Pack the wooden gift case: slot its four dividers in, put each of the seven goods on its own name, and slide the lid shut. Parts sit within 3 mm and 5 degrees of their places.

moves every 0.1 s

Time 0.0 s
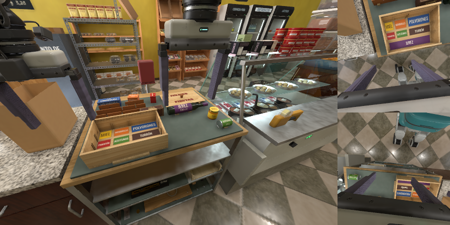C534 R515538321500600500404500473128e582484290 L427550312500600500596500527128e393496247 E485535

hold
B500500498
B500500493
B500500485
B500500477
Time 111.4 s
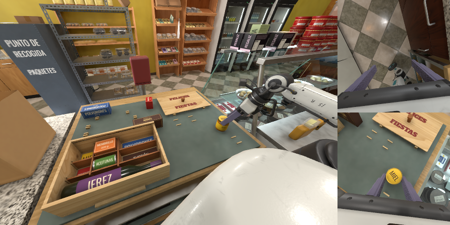C537 R575598361471591529571500571057e626547275 L388597182500600500482500598128e422553119 E460538

R496458499e499497509
R492451497e498498513
R481453495501499500500
R468461491500498500500
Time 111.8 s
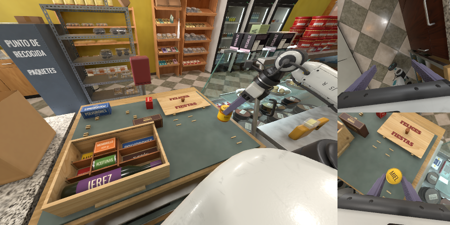C537 R571579360471591529570500571057e625546281 L388597182500600500482500598128e422553119 E460538

R458475488500497500500
R452486486500497501500e494497523
R450494485500497501500
R449498485500496501500
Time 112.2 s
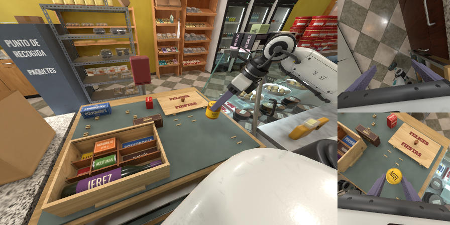C537 R554572355470591528568500573057e622542292 L388597182500600500482500598128e422553119 E460538

R449500485500496501500
R449499485500497501500
R450499486500497501500
R449499486500496500500
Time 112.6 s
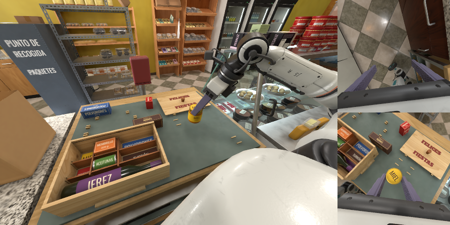C537 R528572348469591526564500577057e615538306 L388597182500600500482500598128e422553119 E460538

R449499485500496500500
R449499485500497501500
R450499485500497501500
R450499485501497501500e457491534
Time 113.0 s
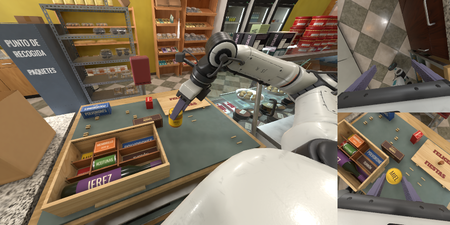C537 R509572342468592524560500580057e599534324 L388597182500600500482500598128e422553119 E460538

R449499485500496501500e456489530
R449498485500496501500e451490527
R450499485500497501500e449492523
R450499485500497501500e448491518
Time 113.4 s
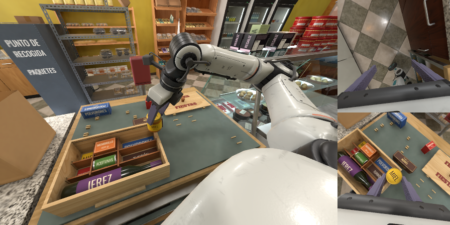C537 R484573335467592522556500583057e577530336 L388597182500600500482500598128e422553119 E460538

R450499485500497501500e448490513
R450498485501496501500
R450498485501496501500
R450499485500497500500
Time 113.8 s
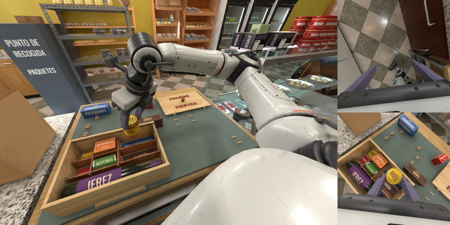C537 R462572328465591521551500586057e554526341 L388596182500600500482500598128e422553119 E460538

R449499485500497501500
R449499485500497501500
R450499485500496501500
R450499485500496501500
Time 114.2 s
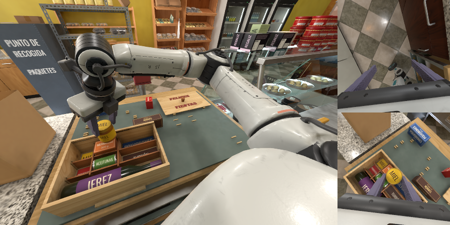C537 R439572321465592519547500588057e531525338 L388596182500600500482500598128e422553119 E460538

R450499486501497501500
R453498487501497501500
R462498489500497501500
R473498492
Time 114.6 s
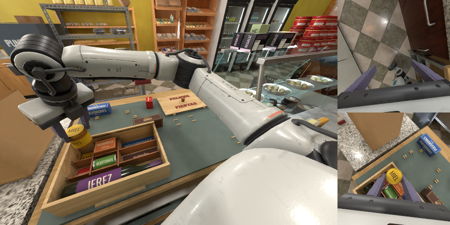C537 R419573315464592517543500590057e513524331 L388597182500600500482500598128e422553119 E460538

R487498497
hold
hold
hold
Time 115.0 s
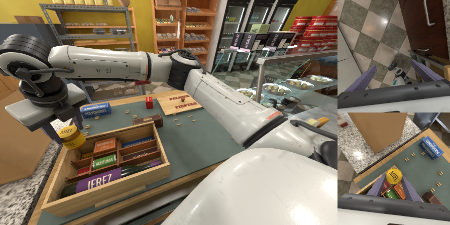C537 R416572314463591517543500590057e510524329 L388596182500600500482500598128e422553119 E460538

R500499500
hold
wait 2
R500511500
R500523500
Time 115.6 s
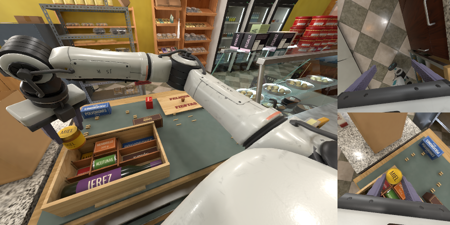C537 R416574315463591517543500590057e510525329 L388597182500600500482500598128e422553119 E460538

R500531500
R500532500500499501500
R500532500
R500527500500500500500e500510501
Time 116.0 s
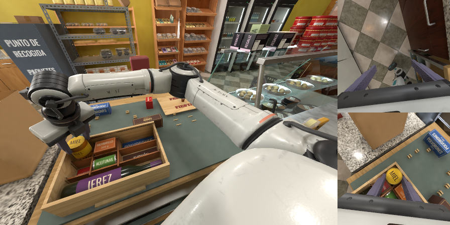C537 R416587315463591517542500591057e511533331 L388597182500600500482500598128e422553119 E460538

R500520500
R500514500
R500512500
R500511500500500500510
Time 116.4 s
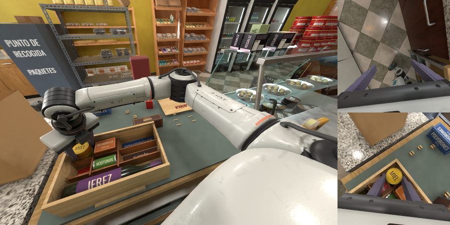C537 R416597315463591517542500591057e510536331 L388597182500600500482500598128e422553119 E460538

R500506500500500500504
hold
hold
hold
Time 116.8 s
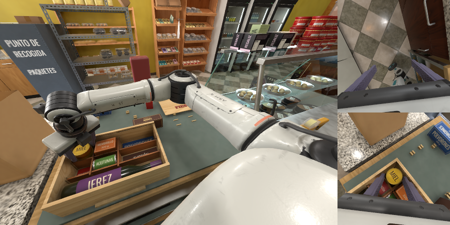C537 R415598315463591517542500591066e510537331 L388597182500600500482500598128e422553119 E460538

R501501500500500500492
hold
hold
hold
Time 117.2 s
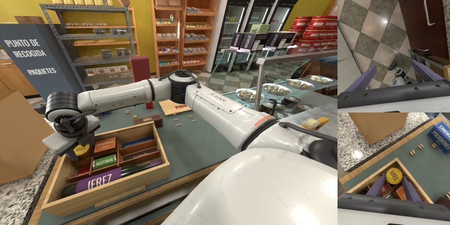C537 R416598315463591517542500591058e511537331 L388597182500600500482500598128e422553119 E460538

R500492500
R500482500
R501470500500500500503
R504463502500500500504
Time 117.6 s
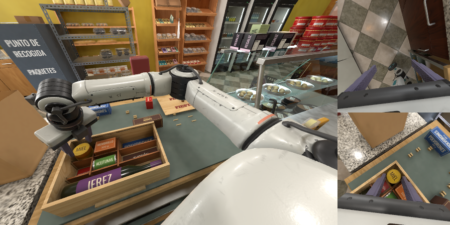C537 R416589315463591517542500591058e511533331 L388597182500600500482500598128e422553119 E460538

R518468509
R534478515
R544489520
R547497521
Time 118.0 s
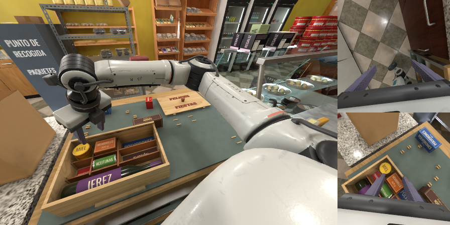C537 R431580322462591517542500591062e523529336 L388597182500600500482500598128e422553119 E460538

R547501521
R547501521
R547501522500500499500
R547501522e550500502
